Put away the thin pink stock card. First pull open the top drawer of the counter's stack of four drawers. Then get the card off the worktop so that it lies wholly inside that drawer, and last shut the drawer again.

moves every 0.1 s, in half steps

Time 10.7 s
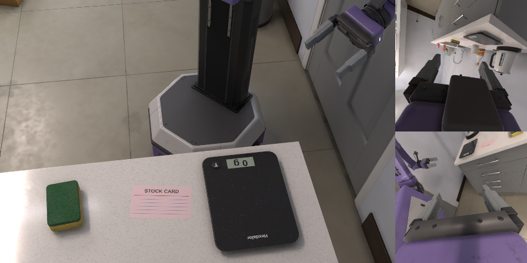C553 R445657515559540430420537453094e394663630 L571679434423542452554503416094e549605477

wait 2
L498504498500502498500
L493512495499502496500e498500500
L487522492501504492500e494500499
L481532490502506488500e492500501
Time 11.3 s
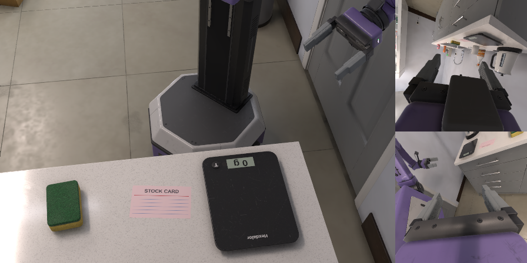C553 R445657514559540430420537453094e394663630 L570681433423543453553502415094e549605477

L474542489502510482500e488502500
L470552490501514478500e486502498
L465564490502520471500e484504498
L463576493502524466500e479504497
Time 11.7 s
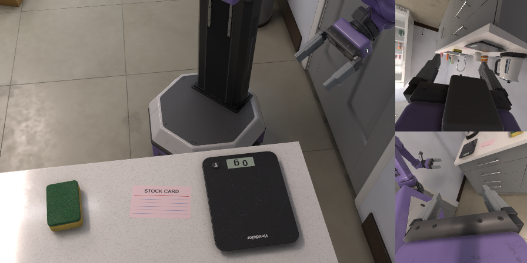C553 R444657514559540430420537453094e394663630 L565689431425552459547497412094e547605477

L461586497501530458500e478504499
L462596505498538450500e473504497
L463602513497548444500e472504500
L468608518496558438500e470506500
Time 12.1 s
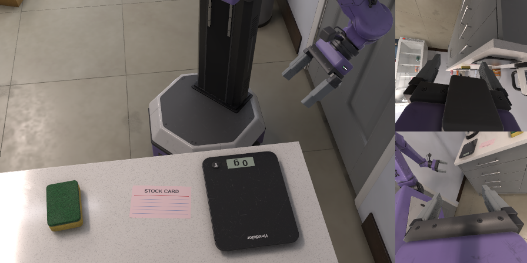C553 R445657514559540430420537453094e394663630 L559704432435570472526487404094e543606476

L475608523494568434500e468506500
L483606524489578429500e466506500
L491600523485588427500e464506503
L498590518480600426500e462506503
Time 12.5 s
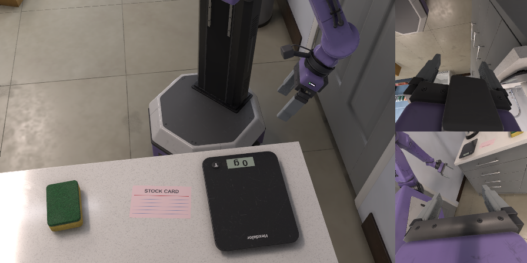C553 R445657514559540430420537453094e394663630 L555722436459591491478480405094e538607476

L503578508478610426500e462508505
L503566494477618426500e460508505
L495552478475624427500e461510507
L485538464471628431500e461510507
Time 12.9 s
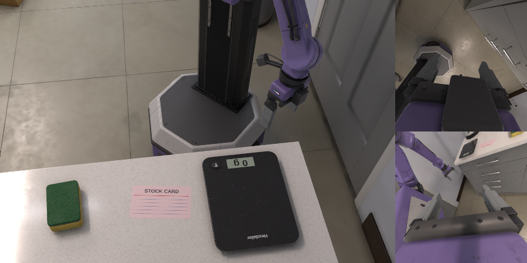C553 R445657514559540430420537453094e394663630 L555733436490599494425489435094e532609476

L467524450467632434500e463508509
L448512440466632438500
L425502437464630442500
L403492438463624448500
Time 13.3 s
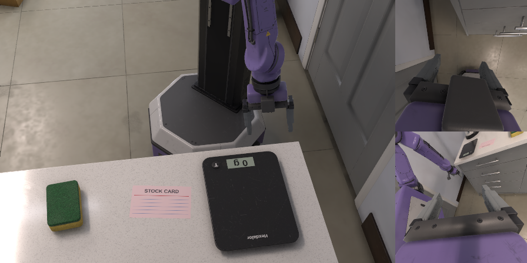C553 R445657514559540430420537453094e394663630 L548738427517593469403522513094e526610478

L384484444460618453500e473508509
L369478454458612459500e475508509
L361472469457604465500e481506506
L361468483458594471500e481506506
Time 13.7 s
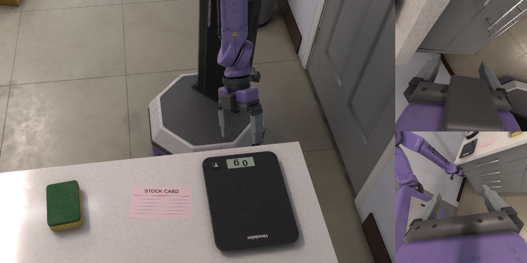C553 R444657514559540430420537453094e394663630 L527735419509579439438552559094e521612480

L363468497461584477500e485506506
L372468506463574482500e485506506
L383468515466564486500e487506506
L398470519469554492500e488504504
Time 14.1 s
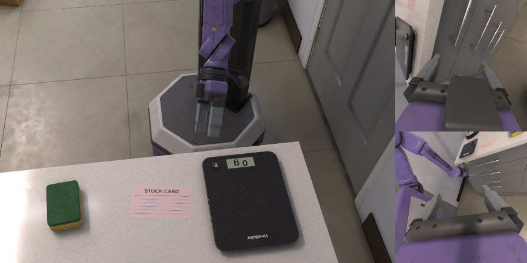C553 R444657514559540430420537453094e394663630 L505730420486564425475571566094e517613482

L416474521473542493500e492504501
L434478519479532497500e494504501
L453484514486524498500e496502501
L471490510e496502501
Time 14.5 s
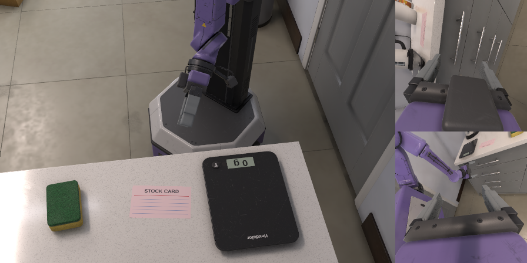C553 R444657514559540430420537453094e394663630 L493726423471555421491580559094e516614482

L487496506496508501500e498502500
Le500502500
hold
hold
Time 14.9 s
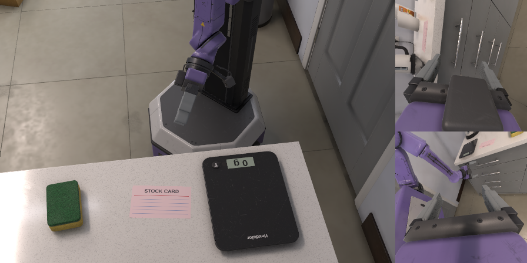C553 R444657514559540430420537453094e394663630 L491725424468553421493581558094e516614482

hold
L499510480500500500460
L497522458498498500460
L493538432498498500460
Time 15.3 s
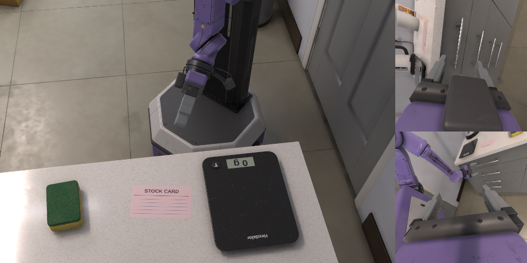C553 R445657515559540430420537453094e394663630 L491726422468553421493581558054e515615480

L494546418498498500479
L493550410
L493550410498500498478e500560439
L492546418
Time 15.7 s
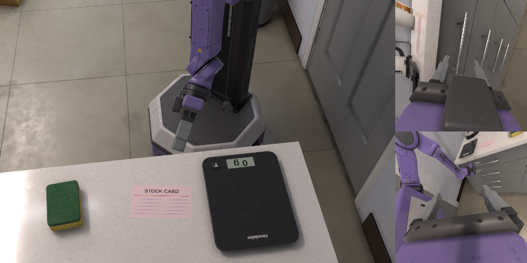C553 R444657514559540430420537453094e394663630 L489734408469552421493582557041e514624471

L491540429498500498490
L490534441
L487530449
L485526458
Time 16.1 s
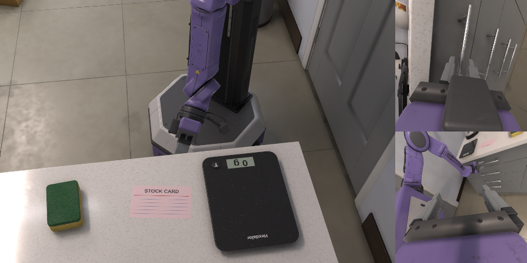C553 R444657514559540430420537453094e394663630 L488741397469552420493583556031e514632465

L487522463
L491516475
hold
hold
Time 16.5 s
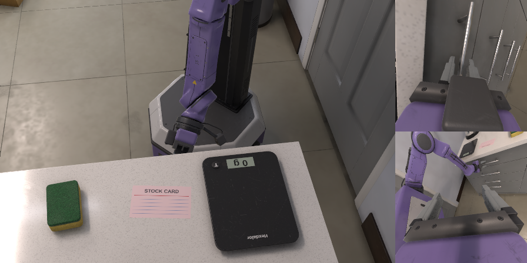C553 R444657514559540430420537453094e394663630 L486744392469552420493583556031e513637462

L500498500500500502469
hold
hold
hold
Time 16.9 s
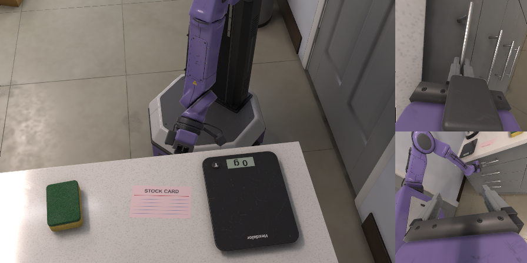C553 R444657514559540430420537453094e394663630 L486744392469552420493582556012e514637462

L500498502
L498498516
L495498537
L490498566
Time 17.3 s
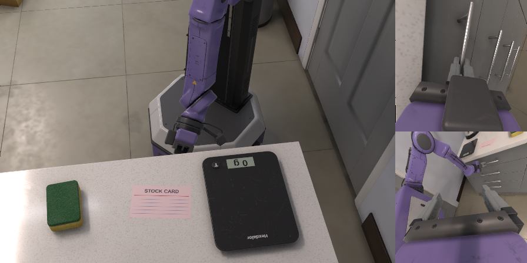C553 R444657514559540430420537453094e394663630 L486744392469552420493582556012e513636463

L486498595
L483498623e461480545
L481498634e460482549
L482498631e473484540
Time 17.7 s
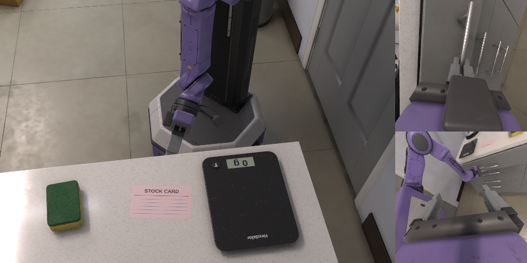C553 R444657514560540430420537453094e394663630 L483744409469551420493583556012e507634470

L482498629e480486533
L480498630e488492520
L480498632e491498511
L481498634e494506503
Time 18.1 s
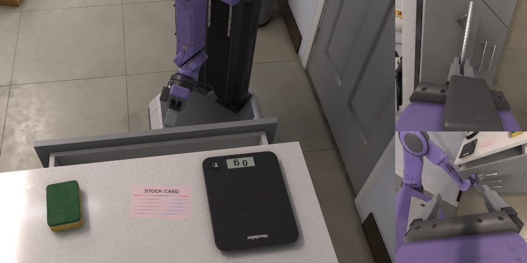C553 R444657514560540430420537453094e394663630 L481744430470551420493583556012e504632475

L481498634e487510506
L480498632e484518504
L482498627e480526503
L484498609e486528498
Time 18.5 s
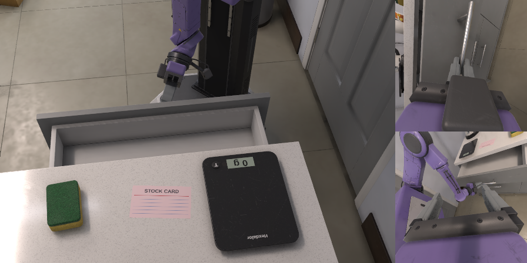C553 R444657514560540430420537453094e394663630 L478744451470551420493583556012e501634476

L487498584e484524502
L492498551e490514503
hold
hold
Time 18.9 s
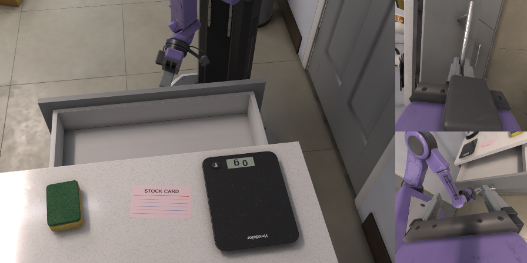C553 R444657514559540430420537453094e394663630 L477744462470552420493583556012e499637476

L499498504500502500500
hold
hold
hold
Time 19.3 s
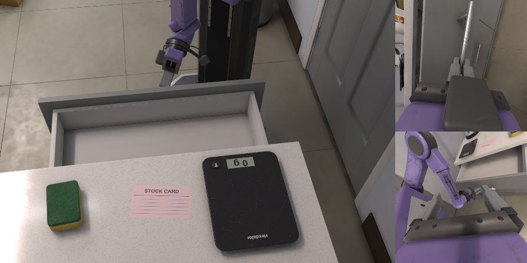C553 R445657514559540430420537453094e394663630 L477744462470552420493583556012e499637476

L499498504500502500520
hold
hold
hold
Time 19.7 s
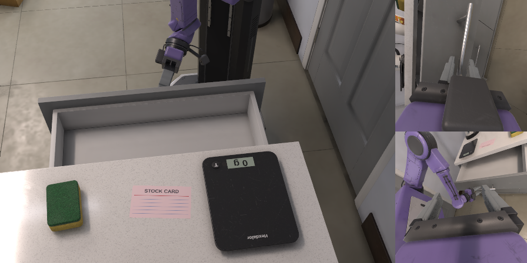C553 R444657515559540430420537453094e394663630 L476744462469552420493583556032e499637476

L505492509
L512478531
L507450539
L492420529498502498500
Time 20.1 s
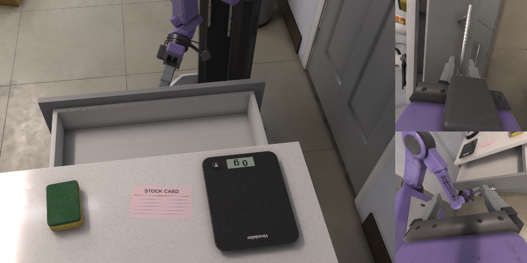C553 R444657514559540430420537453094e394663630 L478741466469552420493582556032e500635478

L470394506498502496500
L456382483497502494500e588408491
L453380464497502494500
L459384445497504494500
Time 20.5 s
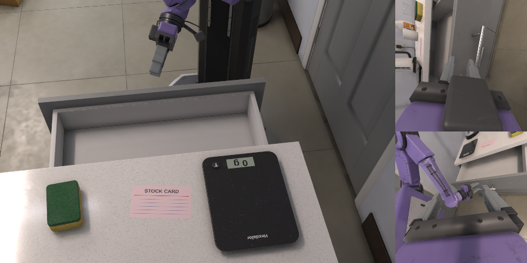C553 R444657515560540430420537453094e394663630 L472723465470552420496583555032e512620477

L476402420497504494497
L499428397497504492500
L521458378497504492500
L534478369497504492500e596494464
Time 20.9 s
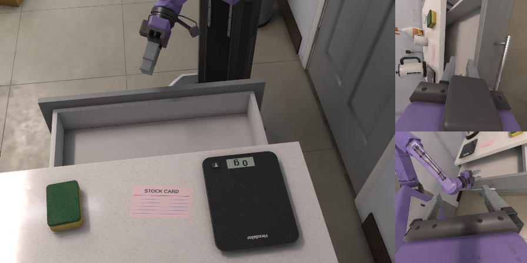C553 R444657515560540430420537453094e394663630 L469710453470552420500584554029e530612473

L541488366497504494500e590504462
L543492365497502494500e586510463
L541492364497502494500
L537494364497504494500
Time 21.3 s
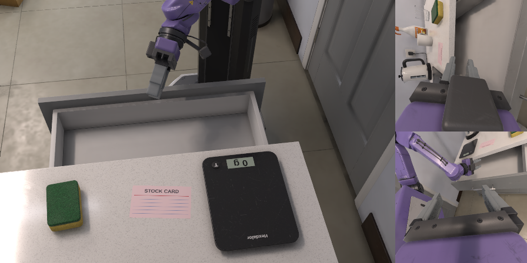C553 R445657514559540430420537453094e394663630 L476707428470552420505585553029e544613467

L531494363497504494497
L525492362497504494500e543524474
L516492359497502492500
L510492358497502492500e498520482
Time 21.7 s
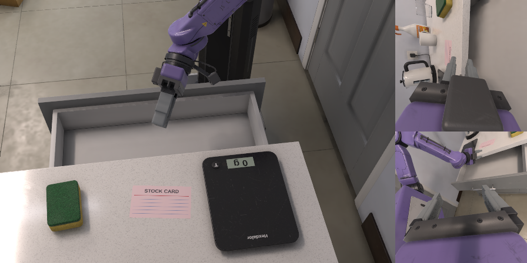C553 R445657514559540430420537453094e394663630 L480706405470552420509585552026e553616463

L506494358497504492500e478518485
L504492358497504494500e458516489
L502492361497504494500e454520486
L502492361497504494500e440526486
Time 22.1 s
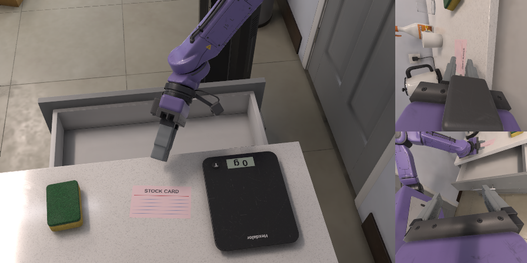C553 R444657514559540430420537453094e394663630 L481705381471552420514585550026e548619460

L500492375497504494500
L499494395497502494500
L497494430
L497496462498500498500e475514495
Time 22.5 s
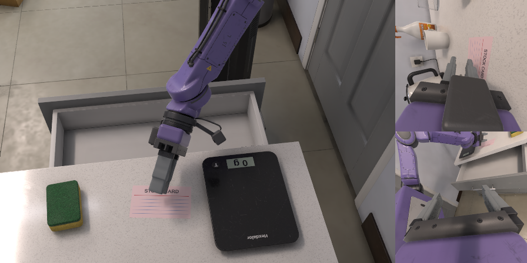C553 R444657514559540430420537453094e394663630 L481704362471552420517585549026e540624458

Le488506498
hold
hold
hold
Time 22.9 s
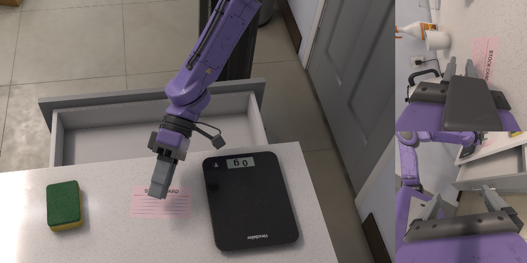C553 R444657515559540430420537453094e394663630 L481704361471552419517586549026e538625458

L498522500
L498540498
L498552498
L498544502
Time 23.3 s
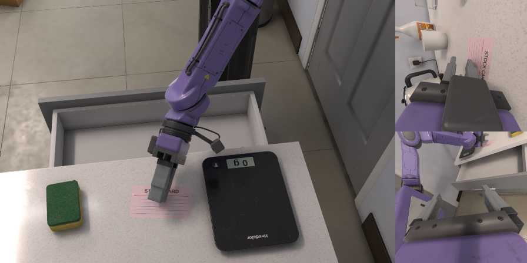C553 R444657515559540430420537453094e394663630 L481709361471552419517586549026e538628456

L497528521
L495514543
L490508564
L488508576
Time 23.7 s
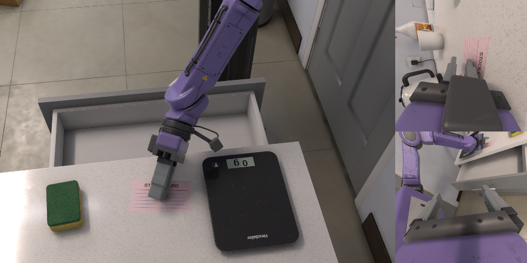C553 R445657515559540430420537453094e394663630 L480711364471551419517586548024e539628456

L488510582
L489510584e503470520
L490508578
L491508570
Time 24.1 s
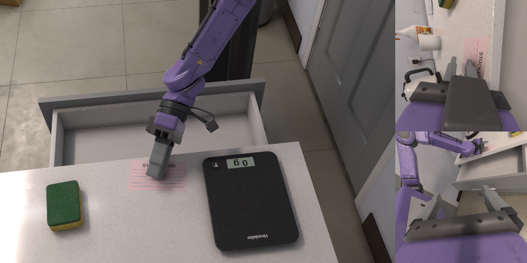C553 R445657515559540430420537453094e394663630 L478711378471550418517586547024e539623459

L493510555
L494508545
L496508529
L498508516
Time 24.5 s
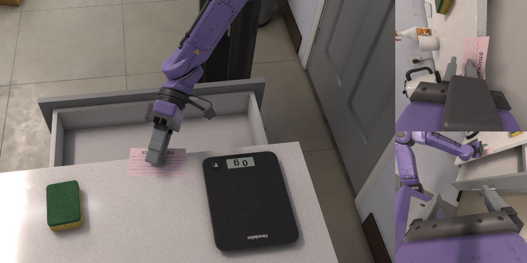C553 R445657515559540430420537453094e394663630 L477711386471550418517586547024e538620462

hold
hold
hold
L497490510500504500500
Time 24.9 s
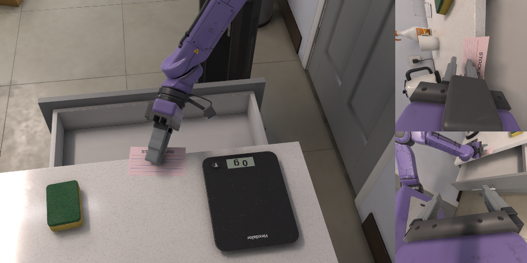C553 R445657515559540430420537453094e394663630 L477711386471550418517586547024e538620462

L497476521494508503503
L489472542487514506500
L484478561479518511500e522494501
L476488580473522513503e510502497
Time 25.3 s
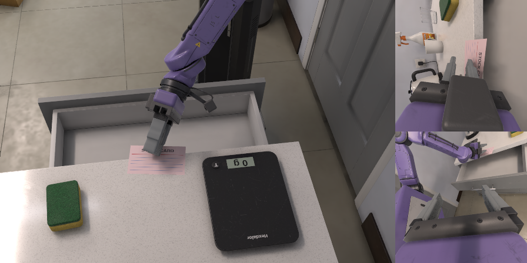C553 R444657514559540430420537453094e394663630 L476708390467546418517589543027e541618463

L474498584472524516500e495510495
L475514570473522513500e474520489
L480532549477518511500e461534481
L485544524483514508500
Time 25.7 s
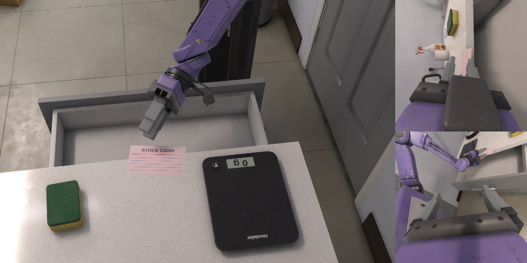C553 R445657515559540430420537453094e394663630 L472709404452529417514596525030e538620461

L491546509487510506500
L496532501493506505500
hold
hold
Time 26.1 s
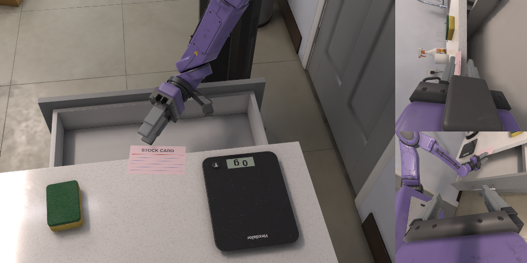C553 R444657514559540430420537453094e394663630 L471715405448523418512597519030e533626458

L500500500
hold
hold
hold
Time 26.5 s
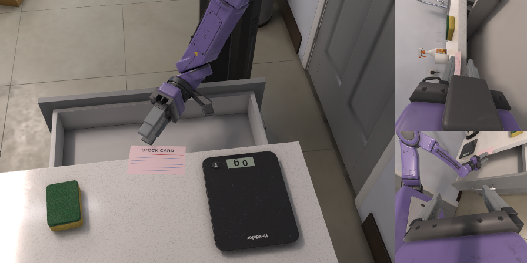C553 R444657515559540430420537453094e394663630 L471715405448522418512597519030e533626458

L489502479
L479502460
L469504446
L469502447500500500484e498522486
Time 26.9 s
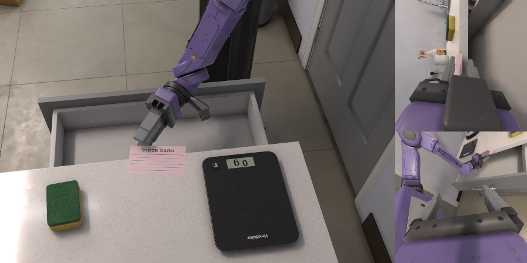C553 R445657515559540430420537453094e394663630 L469715401448522418512598519030e532628457

L477490465
L488476481
L498476496
hold
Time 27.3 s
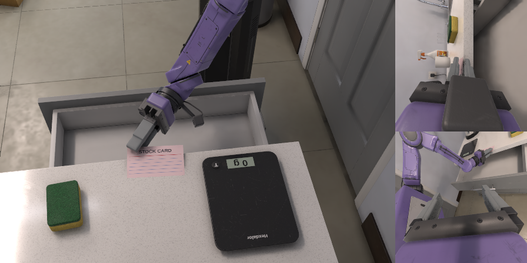C553 R445657514559540430420537453094e394663630 L465713395448522418512598519014e533628457

hold
L500500498500500500486
L500500498
hold
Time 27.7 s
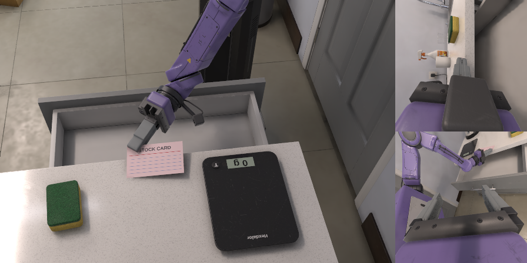C553 R444657514559540430420537453094e394663630 L465713395448522418512597519000e533628457

hold
L500498502
L500490512
L497480523
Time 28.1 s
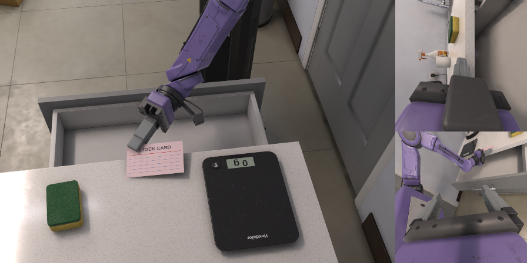C553 R444657514559540430420537453094e394663630 L465712396448522418512597519000e533628457

L496474531
L496476531
L497484523
hold
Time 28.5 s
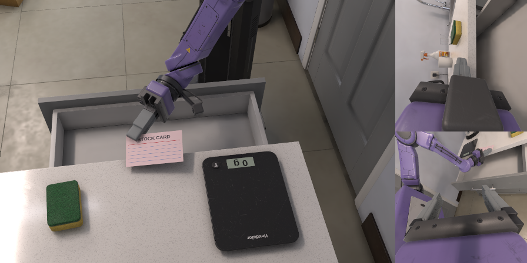C553 R444657515559540430420537453094e394663630 L465708401448522418512597519000e533624460

hold
hold
hold
hold
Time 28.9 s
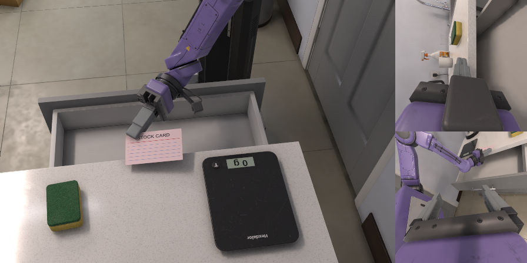C553 R444657514559540430420537453094e394663630 L465708401448522418512597519000e533623460

L492500519502510498500
L483500538503520496500e518490502
L470500564507532493500e527486505
L462498581507540493500e531484504
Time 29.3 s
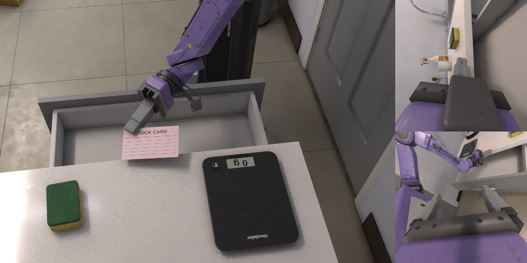C553 R444657514559540430420537453094e394663630 L462708406441525423515597519000e535622461

L457500592509546493500e531484504
L458502594509548491500e533488502
L460512582509548489500e531498494
L464520567510546487500e533508488
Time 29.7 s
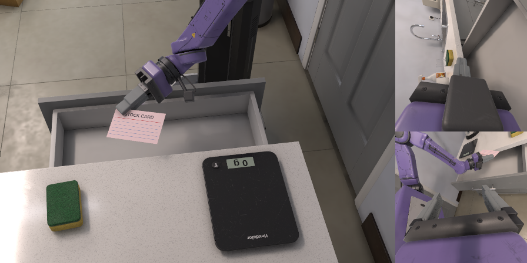C553 R444657515559540430420537453094e394663630 L456708419427531439524595519000e540620461

L468530546510544483500e532516482
L472538532510544481500
L475544521509542477500
L479548513509542477500
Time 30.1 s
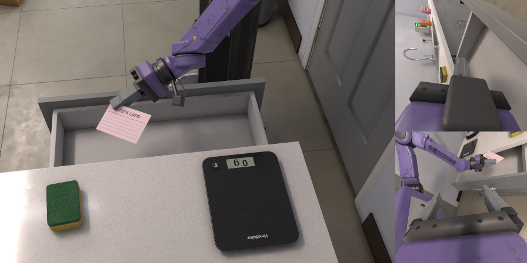C553 R444657515559540430420537453094e394663630 L450714428417542464539591515000e545623458

L481550508511542474500
L486554504509540477500
L491568493508532481500
L497584480504520487500
